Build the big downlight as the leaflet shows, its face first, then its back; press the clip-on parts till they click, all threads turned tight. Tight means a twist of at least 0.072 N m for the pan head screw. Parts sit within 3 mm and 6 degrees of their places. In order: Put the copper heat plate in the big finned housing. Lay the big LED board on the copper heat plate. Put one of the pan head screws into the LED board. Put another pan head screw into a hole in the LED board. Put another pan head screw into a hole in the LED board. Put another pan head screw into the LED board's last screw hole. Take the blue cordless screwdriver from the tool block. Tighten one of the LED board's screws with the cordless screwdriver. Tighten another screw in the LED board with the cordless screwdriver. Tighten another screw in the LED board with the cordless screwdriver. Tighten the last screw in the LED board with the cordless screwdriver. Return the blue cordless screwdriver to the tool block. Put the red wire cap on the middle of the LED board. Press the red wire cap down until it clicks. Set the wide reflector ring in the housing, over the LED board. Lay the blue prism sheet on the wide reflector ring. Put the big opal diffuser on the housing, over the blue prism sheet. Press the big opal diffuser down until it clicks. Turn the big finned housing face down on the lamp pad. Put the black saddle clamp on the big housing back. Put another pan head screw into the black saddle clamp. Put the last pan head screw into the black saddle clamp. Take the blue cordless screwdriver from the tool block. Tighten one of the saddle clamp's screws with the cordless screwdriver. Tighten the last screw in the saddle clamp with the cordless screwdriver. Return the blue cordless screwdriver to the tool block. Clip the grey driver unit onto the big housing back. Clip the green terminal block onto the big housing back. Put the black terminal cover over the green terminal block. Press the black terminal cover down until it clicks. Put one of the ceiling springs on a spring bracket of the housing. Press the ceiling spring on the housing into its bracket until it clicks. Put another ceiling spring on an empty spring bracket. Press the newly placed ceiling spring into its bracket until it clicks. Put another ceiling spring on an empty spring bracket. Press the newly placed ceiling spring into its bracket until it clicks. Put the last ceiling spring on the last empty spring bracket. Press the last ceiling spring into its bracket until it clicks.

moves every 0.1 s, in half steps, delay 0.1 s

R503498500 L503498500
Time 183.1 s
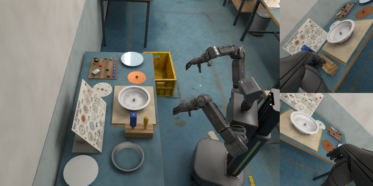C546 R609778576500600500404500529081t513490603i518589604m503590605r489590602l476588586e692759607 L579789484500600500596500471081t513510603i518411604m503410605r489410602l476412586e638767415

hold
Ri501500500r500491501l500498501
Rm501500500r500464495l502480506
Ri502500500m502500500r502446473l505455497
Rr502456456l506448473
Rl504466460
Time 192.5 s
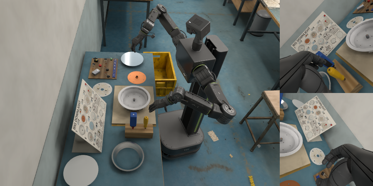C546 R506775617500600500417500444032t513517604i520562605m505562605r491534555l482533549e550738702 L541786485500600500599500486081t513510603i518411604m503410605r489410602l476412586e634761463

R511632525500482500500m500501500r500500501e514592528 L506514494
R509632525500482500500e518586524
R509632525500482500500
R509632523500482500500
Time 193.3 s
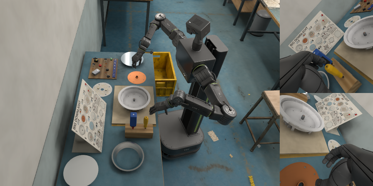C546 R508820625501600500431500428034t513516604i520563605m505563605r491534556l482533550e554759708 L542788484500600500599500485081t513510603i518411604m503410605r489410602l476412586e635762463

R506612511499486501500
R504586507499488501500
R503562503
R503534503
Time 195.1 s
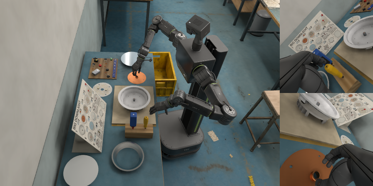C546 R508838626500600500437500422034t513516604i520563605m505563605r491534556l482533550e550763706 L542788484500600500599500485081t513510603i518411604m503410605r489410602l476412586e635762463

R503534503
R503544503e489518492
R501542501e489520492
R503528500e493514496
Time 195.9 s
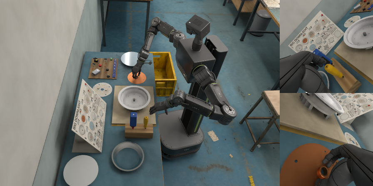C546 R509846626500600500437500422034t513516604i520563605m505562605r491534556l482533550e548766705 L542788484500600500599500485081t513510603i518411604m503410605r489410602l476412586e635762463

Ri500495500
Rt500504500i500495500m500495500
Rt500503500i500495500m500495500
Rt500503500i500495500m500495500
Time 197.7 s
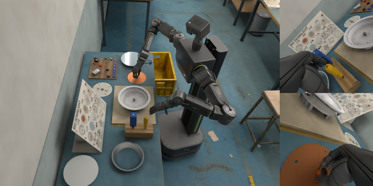C546 R509846626500600500437500422016t513524604i520552605m505553605r492534549l482533544e548766705 L542788484500600500599500485081t513510603i518411604m503410605r489410602l476412586e635762463

R501492501r500501498l500501499
R501486501
R501478501t501516495i498492498m500491497l500501499
R500458494500492500500t501518494i498491497m500490496r500501499l500501499
R500432483500478500500t501520493i498490497
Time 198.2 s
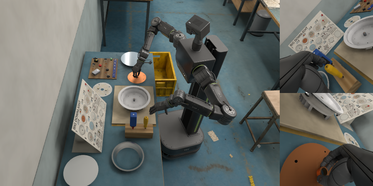C546 R508844626500600500437500422016t513524604i520552605m505553606r492535548l482534543e550765706 L542788484500600500599500485081t513510603i518411604m503410605r489410602l476412586e635762463

R499410462500464500500t501522492i498489496m499489495
R497402435499456499500r499501499
R497406409499454499500t502521492e433466456 Le497498497
R496418391499454499500e412458435
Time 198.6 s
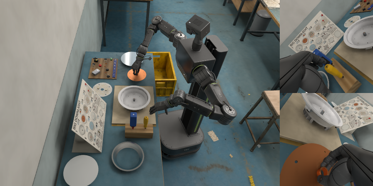C546 R508830619500600500454500411016t513524604i519552605m505553606r491536547l482535543e545761703 L542788485500600500599500485081t513510603i518411604m503410605r489410602l476412586e635762463

R496434380499454501500
R494446373499454501500
R494456370499454501500
R494466367499454501500
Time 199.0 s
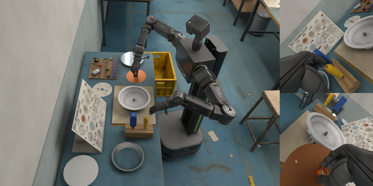C546 R506820599500600500479500402016t513524604i519552605m504553606r491536547l482535543e529755688 L542788484500600500599500485081t513510603i518411604m503410605r489410602l476412586e635762463

R494476364499454501500
R494484364499454501500e429500364
R494494364497454500500e440512364
R494504364497454500500e452526361
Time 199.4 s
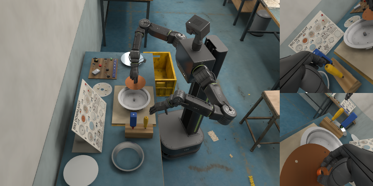C546 R505816576500600501507501400016t513524604i519552605m504553606r491536547l482535543e516754666 L542788484500600500599500485081t513510603i518411604m503410605r489410602l476412586e635762463

R493518374497454500500e463544361
R494534390499454501500e477554373
R497544418499454501500e488558393
R500546449499454501500e497556418
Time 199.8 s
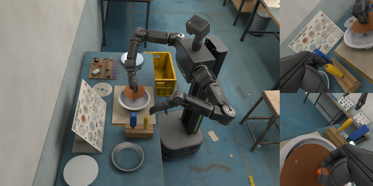C546 R503820555501600501533501406016t513524604i519552605m504553606r491536547l482535543e511762644 L542788484500600500599500485081t513510603i518411604m503410605r489410602l476412586e635762463

R501536476497462500500e501542448
Re501524473
hold
R500500503499498501500
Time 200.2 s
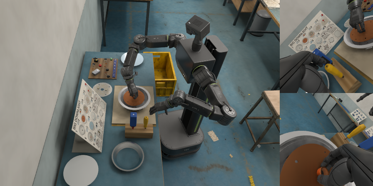C546 R503826550501600500552499414016t513524604i519552605m504553606r491536547l482535543e511767638 L542788484500600500599500485081t513510603i518411604m503410605r489410602l476412586e635762463

hold
hold
R503496503t501520492m500488494
R503498503499500501500
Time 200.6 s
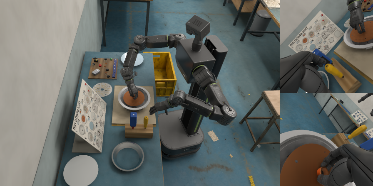C546 R503826550500600500552499414016t513524604i519552605m504553606r491536547l482535543e511768638 L542788484500600500599500485081t513510603i518411604m503410605r489410602l476412586e635762463

R503500503496500501500
R503504503
R504504504494500500500
R504506504
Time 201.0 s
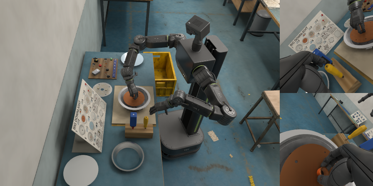C546 R503827550500600497552498415016t513524604i519552605m505553605r491536547l482535543e511768639 L542788484500600500599500485081t513510603i518411604m503410605r489410602l476412586e635762463

R503508503
R500508503
R500508503
R501510501
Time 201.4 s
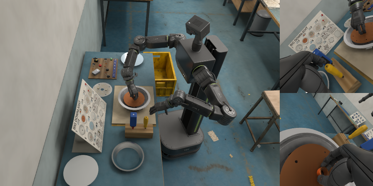C546 R503829550500600496552497415016t513524604i519552605m505553605r491536547l482535543e511770639 L542788484500600500599500485081t513510603i518411604m503410605r489410602l476412586e635762463

R503510503
R503510503
R503510503
R501510501
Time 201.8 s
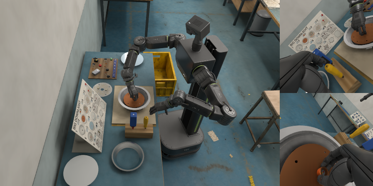C546 R504831550500600496552497415016t513524604i519552605m505553605r491536547l482535543e511771639 L542788484500600500599500485081t513510603i518411604m503410605r489410602l476412586e635762463

R501510501
R500508503
R501508504
R501510504
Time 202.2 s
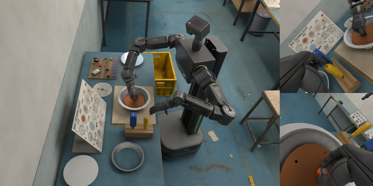C546 R503833550500600496552497415016t513524604i519552605m505553605r491536547l482535543e512773639 L542788484500600500599500485081t513510603i518411604m503410605r489410602l476412586e635762463

R500510503
R501506501t500521493m500489495
hold
hold
Rt500511497i500495499m500494498
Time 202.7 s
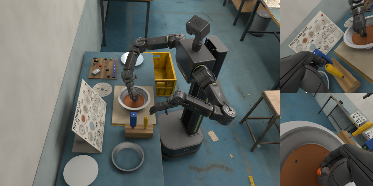C546 R504835550500600496552497415018t513522604i520553605m504554606r491536547l482535543e512774639 L542788484500600500599500485081t513510603i518411604m503410605r489410602l476412586e635762463

Rt501500500i500501500m499500500
Rt500499500m500501500
Rt500499500i499502500m500502500
R500494503t500499500i500502500m500502500
R500488503t500498500i500503500m500503500
R501480501t500495500i500506500m500505500r500499503l500499503
R503476503t500496500
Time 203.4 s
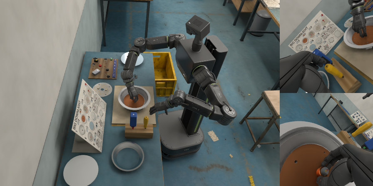C546 R503834550500600496552497415024t513520604i519556605m505557606r491536547l481535543e512773639 L542788484500600500599500485081t513510603i518411604m503410605r489410602l476412586e635762463

R503476503t500498500i501504500m501503500r500499506l501498505
R503480503r500499504l500500503
R501486501r500500503
Rr500500502l500500501
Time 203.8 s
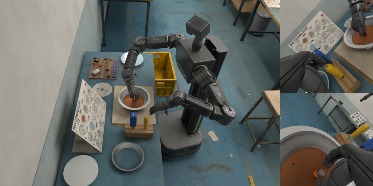C546 R504830550500600496552497415030t512518604i520560605m505560606r491534553l481534548e511771639 L542788484500600500599500485081t513510603i518411604m503410605r489410602l476412586e635762463

Rl501500501
Rr500500502
Rl501500501
hold
Rr500499501
Rl500499501
R501498504
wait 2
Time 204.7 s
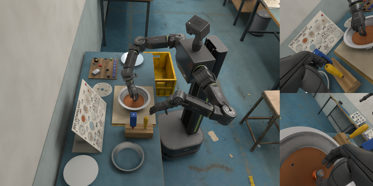C546 R503830550500600496552497415030t512518604i520560605m505560606r491533556l482533550e511771639 L542788484500600500599500485081t513510603i518411604m503410605r489410602l476412586e635762463

hold
hold
Rt500497501i499504501m500497498
Rt500489502i497514502m499485489
Rt500479501i495523500m499477473
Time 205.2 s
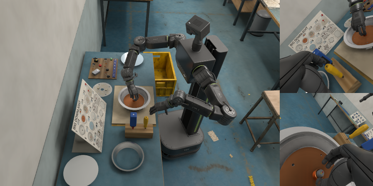C546 R503830550500600496552497415034t512514605i519565607m505555602r491533556l482533550e511771640 L542788484500600500599500485081t513510603i518411604m503410605r489410602l476412586e635762463

Rt500476498i494523497m500481465
Rt500482497i495515496m501491469
Rm501498486
Rm500499495
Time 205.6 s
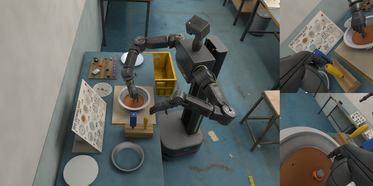C546 R503830550500600496552497415059t512491604i513588604m505536565r491533556l482533550e511771640 L542788484500600500599500485081t513510603i518411604m503410605r489410602l476412586e635762463

Ri500501500m500500497
hold
hold
hold
R501488504500516500500e497482506
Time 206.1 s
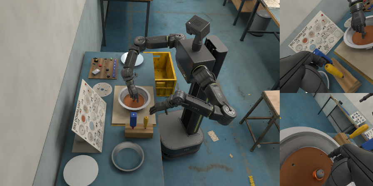C546 R503830550500600496552497415061t512489603i513589604m505536562r491533556l482533550e511771640 L542788484500600500599500485081t513510603i518411604m503410605r489410602l476412586e635762463

R499478504500532500500
R492462509500544500500
R484454513500548500500
R472452520500550500500
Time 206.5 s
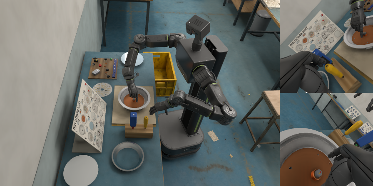C546 R503826551499600497536497407061t512489603i513589604m505536562r491533556l482533550e511765644 L542788484500600500599500485081t513510603i518411604m503410605r489410602l476412586e635762463

R460458526500550500500e501450530
R452470531500550500500e503454528
R446478534500550500500e504456524
R442488535500550500500
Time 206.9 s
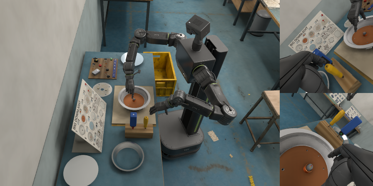C546 R496820555499600497507498400061t512489603i513589604m505536562r491533556l482533550e511756649 L542788484500600500599500485081t513510603i518411604m503410605r489410602l476412586e635762463

R442494535500550500500
R442498535500550500500
R442502535500550500500
R442506535500550500500
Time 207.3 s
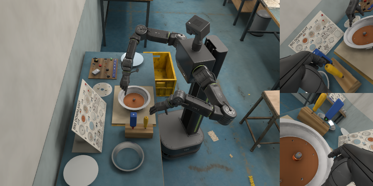C546 R485819561498600498478498403061t512489603i513589604m505536562r491533556l482533550e512752652 L542788484500600500599500485081t513510603i518411604m503410605r489410602l476412586e635762463

R443510537500550500500
R442510535500550500500e501486499
R442512535500550500500e500490494
R442514535500550500500
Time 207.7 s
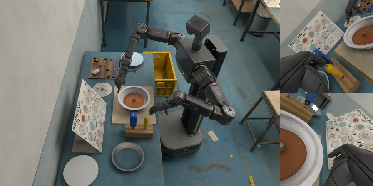C546 R475821566499600498450498413061t512489603i513589604m505536562r491533556l482533550e513750653 L542788484500600500599500485081t513510603i518411604m503410605r489410602l476412586e635762463

R443516534501550501500
R443516534501550501500
R443518534500550500500
R445520535500550500500
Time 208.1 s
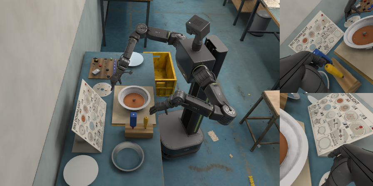C546 R465823572498600499428498431061t512489603i513589604m505536562r491533556l482533550e512751651 L542788484500600500599500485081t513510603i518411604m503410605r489410602l476412586e635762463

R446522534500550500500e494516477
R446522534500550500500
R446524534500550500500
R446526531500550500500
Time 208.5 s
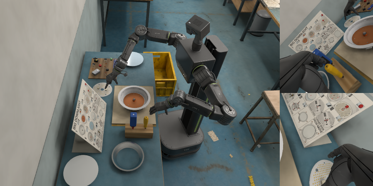C546 R456827578499600499411499455061t512489603i513589604m505536562r491533556l482533550e512754648 L542788484500600500599500485081t513510603i518411604m503410605r489410602l476412586e635762463

R445526533500550500500
R448528533500552500500
R448528533500552500500
R455530528500550500500e497528449
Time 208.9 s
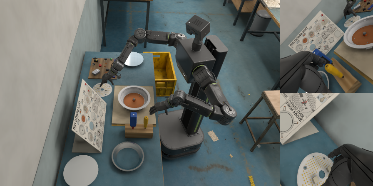C546 R446832583500600499401500483061t512489603i513589604m505536562r491533556l482533550e511759643 L542788484500600500599500485081t513510603i518411604m503410605r489410602l476412586e635762463

R460528526501550501500e500530446
R472524520501550501500e500528443
R482520513500548500500
R493512507500534500500
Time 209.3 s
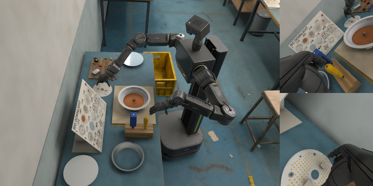C546 R440837587500600500401500512061t512489603i513589604m505536562r491533556l482533550e511763635 L542788484500600500599500485081t513510603i518411604m503410605r489410602l476412586e635762463

hold
R501502504
hold
hold
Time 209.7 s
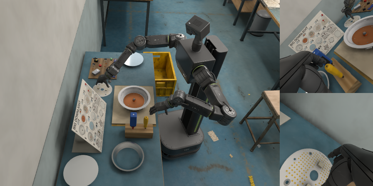C546 R439838587500600500403500524061t512489603i513589604m505536562r491533556l482533550e511764633 L542788484500600500599500485081t513510603i518411604m503410605r489410602l476412586e635762463

hold
R499516501
R497534503
R497546503
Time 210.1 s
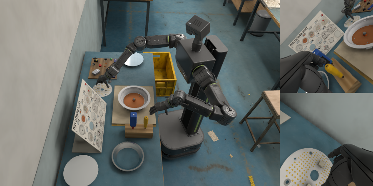C546 R438840587500600500403500523061t512489603i513589604m505536562r491533556l482533550e511766632 L542788484500600500599500485081t513510603i518411604m503410605r489410602l476412586e635762463

R499544504
R500530503
R503514503500500500500
hold
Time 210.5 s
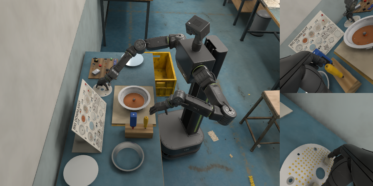C546 R438846587500600500403500523061t512489603i513589604m505536562r491533556l482533550e512771630 L542788484500600500599500485081t513510603i518411604m503410605r489410602l476412586e635762463

R503500503t501507501i500497501
Rt500509501i499492501
Rt500508501i499489501
Rt500502501i500496501
Rt500508502i500494502r500500499
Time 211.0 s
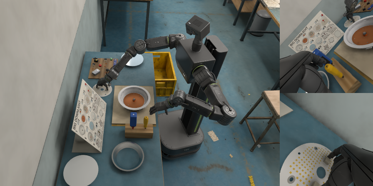C546 R438847587500600500403500524053t513495604i512584604m505536562r491533556l482533550e512771630 L542788484500600500599500485081t513510603i518411604m503410605r489410602l476412586e635762463

Rt501515502i501489503m500500497r500500497l501500498
Rt501520502i501483503
hold
Rt500517501m500500497r500500498l501500498
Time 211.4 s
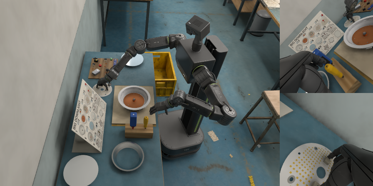C546 R438846587500600500403500524051t513496605i513584605m505537559r491533553l482533548e512771630 L542788484500600500599500485081t513510603i518411604m503410605r489410602l476412586e635762463

Rr500500498
Rm500500497r500500498l501500498
hold
Rm500500497r500500498l500500498
R503498503
R501494501
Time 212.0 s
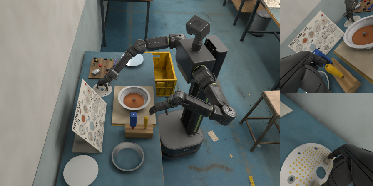C546 R438846587500600500403500524051t513496604i513584605m505537555r492533550l483533545e512771630 L542788484500600500599500485081t513510603i518411604m503410605r489410602l476412586e635762463

R501486501m500501498r500501498l500501499
R501478501
R508458500
R517432494500496500500
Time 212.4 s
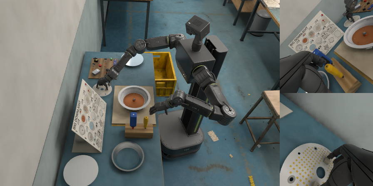C546 R438844587500600500403500524052t513497605i513584605m505538553r492534549l482534544e512769631 L542788484500600500599500485081t513510603i518411604m503410605r489410602l476412586e635762463

R535412484500492500500r500501499l500501499e493430530
R557402472500490500500e497420531
R579408460500490500500e500422525
R595422450501490499500e504432516
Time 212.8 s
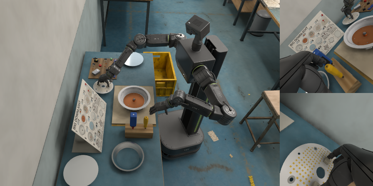C546 R444831584499600500402499520052t513497605i513584605m505538553r492535548l482534543e511756636 L542788484500600500599500485081t513510603i518411604m503410605r489410602l476412586e635762463

R605434446500488497500e506442508
R610448440500488497500e507450496
R614458439500488497500
R619468438500488497500
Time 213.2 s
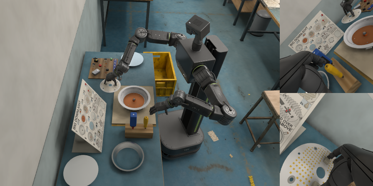C546 R461820574499600500401499513052t513497605i513584605m505538553r492535548l482535543e512747637 L542788484500600500599500485081t513510603i518411604m503410605r489410602l476412586e635762463

R620476436499488499500e510464459
R622484435500488500500e514458446
R622496435500488500500e515466436
R622506435501488499500e514484432
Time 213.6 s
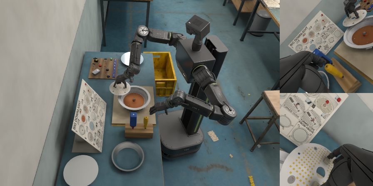C546 R481816563499600500400499506052t513497605i513584605m505538553r492535548l482535543e514741630 L542788484500600500599500485081t513510603i518411604m503410605r489410602l476412586e635762463

R612522442500490497500e513502434
R599536449500490497500
R573544463499492499500
R547544476500494500500
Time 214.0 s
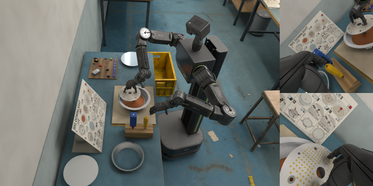C546 R499821553500600500400500500052t513497605i513584605m505538553r492535548l482535543e516742619 L542788484500600500599500485081t513510603i518411604m503410605r489410602l476412586e635762463

R524536490500496500500
R511520497
hold
hold
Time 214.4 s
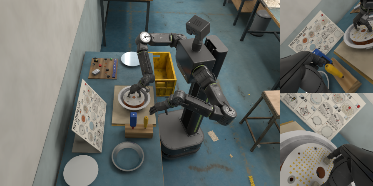C546 R503826550500600500400500498052t513497605i513584605m505538553r492535548l482535543e516745616 L542788484500600500599500485081t513510603i518411604m503410605r489410602l476412586e635762463

hold
hold
R500502503
R500508503500500503500
R501512501
